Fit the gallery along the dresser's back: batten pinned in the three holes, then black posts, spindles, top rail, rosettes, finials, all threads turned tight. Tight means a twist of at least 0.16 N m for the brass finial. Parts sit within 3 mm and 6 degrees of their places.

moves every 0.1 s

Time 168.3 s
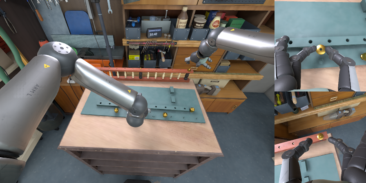C548 R594615416516579559597499476040t500471645i523602629m500528647r477601631e601537303 L504648353513571569598500481020t500521645i523419644m500484646r477412640e442549323 E503548

L500479549500495500500t500495498i500501501m500507498
L499479550500495500500i500498499r500505502
L500478551500494499500i500497499r500502501
L500479551501494499500
L499480550501494500500i500498499m500509497
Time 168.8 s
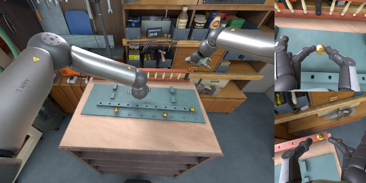C548 R594615416516579559597499476040t500471645i523602629m500528647r477601631e602537303 L505638382506571570600500492021t500522645i523417643m500483647r477417642e440542323 E503548

L499479550500494500500
L500479549500495500500t500493498i500501500m500510496r500501501
L499479550500495500500t500494498m500509497
L499479550501494500500t500493498i500502501m500510497r500502501
L500483549501495500500t500492498i500502501m500512496r500502501
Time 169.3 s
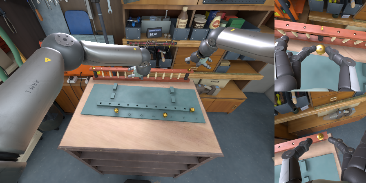C548 R594615416516579559597499476040t500471645i523602629m500528647r477601631e602537303 L505627410498571570600500503021t500521645i523418643m500483647r477418643e449542322 E503548

L500491545501496500500t500491497i500503501m500513495r500503501
L499498537501497499500t500489497i500503501m500516494r500503501
L499504526i500502501
L499505514
L499503504t500489496r500501500
